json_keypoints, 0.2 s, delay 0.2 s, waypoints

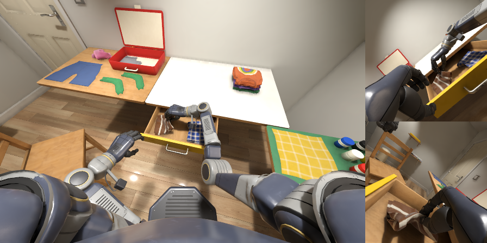R 551 86 749, 12 48 -87, 21 84 50, 0, tips 14 37 124, 22 50 126, 8 53 126, -13 47 122, -27 49 109. L 341 201 837, 45 -20 -87, -79 35 -50, 41, tips 15 -19 124, 21 -75 125, 4 -75 125, -13 -76 122, -27 -78 110. Base. Head 0 54. Camera 105 0 1351, 58 0 -81, 0 -100 0
{"right": {"points": [537.0, 28.2, 852.9, 549.1, 77.7, 743.8, 553.3, 94.5, 753.7], "thumb": [13.9, 37.3, 124.3], "index": [21.8, 50.1, 125.6], "middle": [8.4, 53.0, 126.4], "ring": [-12.5, 47.2, 121.6], "little": [-27.3, 49.0, 109.3]}, "left": {"points": [286.9, 225.5, 941.1, 317.0, 212.1, 821.8, 365.8, 190.6, 852.3], "thumb": [15.0, -18.5, 124.0], "index": [21.0, -74.8, 125.2], "middle": [3.9, -75.2, 125.4], "ring": [-12.7, -75.8, 121.6], "little": [-27.4, -77.9, 109.7]}, "base": [0.0, 0.0, 0.000], "head": [0.001, 0.950]}

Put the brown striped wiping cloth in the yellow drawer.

{"right": {"points": [535.7, 20.6, 843.1, 547.8, 70.1, 734.0, 552.0, 86.9, 744.0], "thumb": [20.4, 75.1, 103.9], "index": [18.5, 27.9, 114.1], "middle": [4.8, 40.4, 119.4], "ring": [-12.5, 47.0, 121.5], "little": [-27.3, 49.2, 109.2]}, "left": {"points": [288.3, 227.0, 940.6, 317.8, 212.5, 821.2, 366.9, 191.4, 851.8], "thumb": [15.1, -18.5, 124.0], "index": [21.0, -74.8, 125.1], "middle": [3.9, -75.3, 125.4], "ring": [-12.6, -75.9, 121.6], "little": [-27.5, -78.0, 109.7]}, "head": [0.003, 0.950]}
